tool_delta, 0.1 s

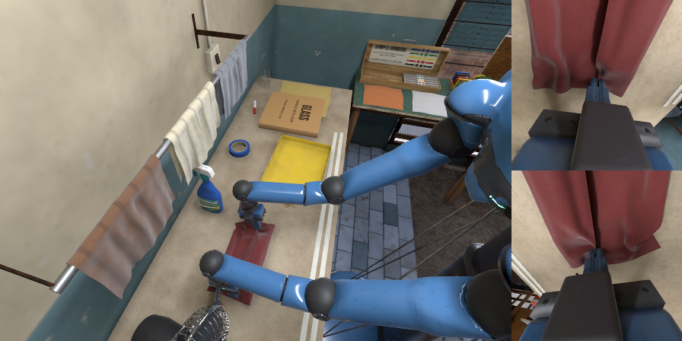R -1 986 570, 23 97 -7, -93 24 28, 2. L -82 987 304, 23 97 -7, 93 -24 -28, 2. Base. Camera 1845, -1 75 66, 100 1 0

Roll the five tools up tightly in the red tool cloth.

R499500501500500500499 L500500500499500500499 B500500500
